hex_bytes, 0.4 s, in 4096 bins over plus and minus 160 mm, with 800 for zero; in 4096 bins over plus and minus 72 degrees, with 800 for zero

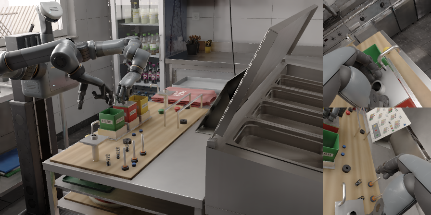R -263 407 1323, 1 100 1, 88 -1 48, 96, tips 17 -10 122, 29 105 124, 6 105 125, -13 40 67. L -189 495 1671, -13 99 4, 46 2 89, 36, tips 17 -20 123, 26 -73 124, 6 -73 125, -13 -40 67. Base. Camera 649, -1 31 95, 100 2 0

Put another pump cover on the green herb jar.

7F67F58377FF7FD82A0537FF84E80D7FA7DE8158007E98008008008008127F97818008008009F6800800800800800800800800800800800800800800800
